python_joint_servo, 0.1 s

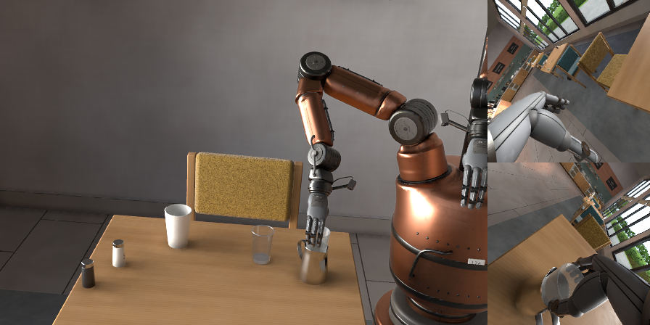R joints 107 51 66 138 -134 26 55, 313 -361 128, -1 1 -100, 100 9 -1, 55, tips 13 8 104, 17 75 105, 3 75 105, -10 70 102. L joints -78 47 -68 97 18 33 10, 505 -32 411, 0 0 -100, -100 0 0, 81, tips 13 10 103, 18 -89 104, 3 -89 105, -11 -90 102. Torso joints 158. Camera 1767 -134 952, -88 -27 -39, -32 95 5
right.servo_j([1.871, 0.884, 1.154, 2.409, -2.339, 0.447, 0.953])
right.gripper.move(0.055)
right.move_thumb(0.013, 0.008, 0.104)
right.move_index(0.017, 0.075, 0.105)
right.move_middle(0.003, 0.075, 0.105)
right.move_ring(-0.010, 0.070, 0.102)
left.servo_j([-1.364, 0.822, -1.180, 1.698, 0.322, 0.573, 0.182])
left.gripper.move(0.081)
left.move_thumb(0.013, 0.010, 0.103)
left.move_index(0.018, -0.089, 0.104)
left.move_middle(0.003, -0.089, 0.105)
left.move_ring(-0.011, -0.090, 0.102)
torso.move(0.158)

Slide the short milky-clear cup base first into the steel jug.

right.servo_j([1.867, 0.905, 1.144, 2.403, -2.355, 0.457, 0.950])
right.gripper.move(0.040)
right.move_thumb(0.014, 0.017, 0.104)
right.move_index(0.017, 0.069, 0.105)
right.move_middle(0.003, 0.071, 0.104)
right.move_ring(-0.010, 0.071, 0.102)
